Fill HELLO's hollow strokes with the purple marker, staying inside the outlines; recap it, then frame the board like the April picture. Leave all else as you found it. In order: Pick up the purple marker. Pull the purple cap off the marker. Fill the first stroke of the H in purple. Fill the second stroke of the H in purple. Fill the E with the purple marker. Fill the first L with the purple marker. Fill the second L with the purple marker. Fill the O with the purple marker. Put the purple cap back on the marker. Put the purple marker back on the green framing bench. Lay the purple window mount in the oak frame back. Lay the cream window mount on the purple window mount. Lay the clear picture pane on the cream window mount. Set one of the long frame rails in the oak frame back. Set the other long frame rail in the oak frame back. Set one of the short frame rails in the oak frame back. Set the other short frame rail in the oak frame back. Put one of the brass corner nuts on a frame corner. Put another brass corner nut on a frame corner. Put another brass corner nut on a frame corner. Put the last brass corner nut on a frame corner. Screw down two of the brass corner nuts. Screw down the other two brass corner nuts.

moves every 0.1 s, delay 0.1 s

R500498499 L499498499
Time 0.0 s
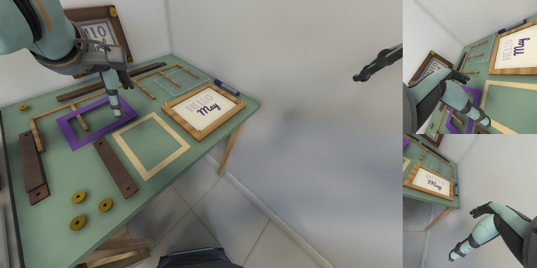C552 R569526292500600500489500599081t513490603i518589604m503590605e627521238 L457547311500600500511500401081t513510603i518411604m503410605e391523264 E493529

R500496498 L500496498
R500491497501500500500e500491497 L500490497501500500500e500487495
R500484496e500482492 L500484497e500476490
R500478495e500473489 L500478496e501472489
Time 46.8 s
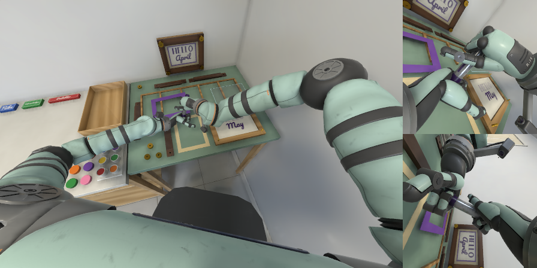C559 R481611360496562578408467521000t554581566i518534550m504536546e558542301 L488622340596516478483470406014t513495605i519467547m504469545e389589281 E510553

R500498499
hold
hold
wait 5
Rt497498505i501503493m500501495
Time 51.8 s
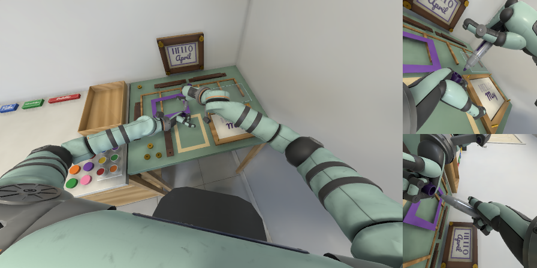C559 R484601363495563577408467521000t550580569i519533547m504535543e564595281 L488622340596516478484470406014t513495605i519467547m504469545e389589281 E510553

R501498499e464527474
Re479513486
R501498499
hold
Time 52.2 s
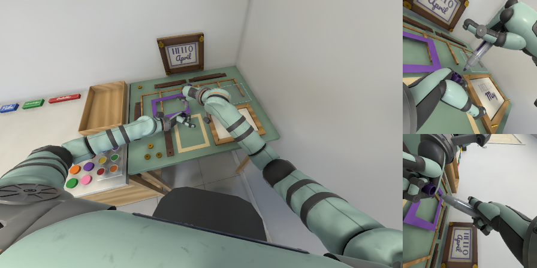C559 R484601364495563578408467521000t550580569i519533547m504535543e554602274 L488622340596516478484470406014t513495605i519467547m504469545e389589282 E510553

hold
R519497499503505496500e516499502
R537496499506509492500e532497502
R544496500507510490500e537494503
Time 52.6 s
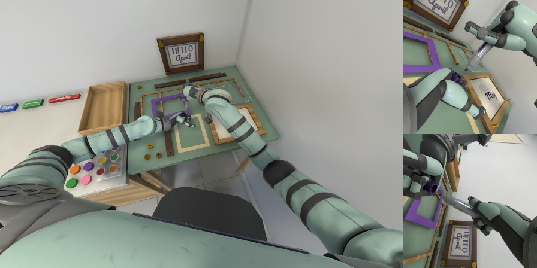C559 R490601364502560580408470525000t550580569i519533547m504535543e562602274 L488622340596516478484470406014t513495605i519467547m504469545e389589281 E510553

R544497500506511490500e531496500
R541502500506511491500e521503494
R537506500506510491500e514507488
R532513500505508492500e509509486
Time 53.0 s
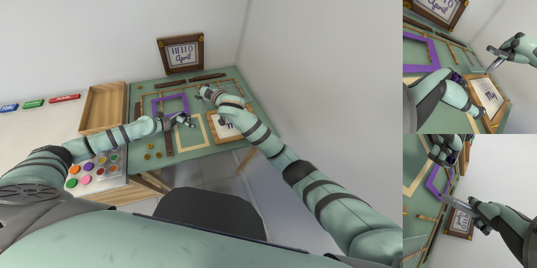C559 R509601364523551583409481537000t550580569i519533547m504535543e572603271 L488622340596516478484470406014t513495605i519467547m504469545e389589281 E510553

R529518499504507493500
R526523499504507494500
R523524500504506495500
R521522500503506495500
